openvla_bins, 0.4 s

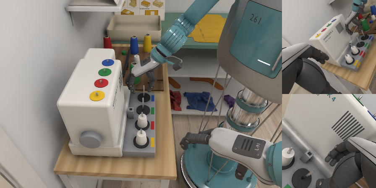R 2 -17 746, -1 76 65, -100 4 -7, 43, tips 15 18 124, 22 76 125, 4 76 125. L 150 133 405, -7 55 83, 82 50 -26, 96, tips 15 12 123, 21 -106 124, 4 -106 125. Base. Camera 624, 0 -75 -66

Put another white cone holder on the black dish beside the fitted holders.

117 78 175 122 167 166 116 128 128 128 128 128 128 128 128 128 128 128 128 128 128 128 255 128 128 128 128 128 128 128 128 128 128 128 128
